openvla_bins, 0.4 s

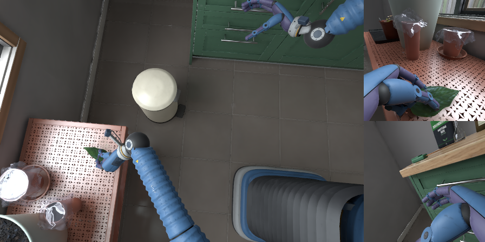R 232 -355 776, -93 10 36, -3 -98 19, 113, tips 15 -23 140, 23 105 142, 6 105 142, -10 106 137. L -341 140 918, -64 -13 76, 37 -91 16, 0, tips 19 -31 144, 18 -52 139, 6 -38 66, -10 -36 58. Camera 1501, 0 -21 -98

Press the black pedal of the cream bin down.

100 162 187 141 149 136 212 128 135 128 128 123 128 128 123 128 128 123 128 130 123 116 128 128 128 0 128 127 128 128 128 128 128 128 128 128 128 128
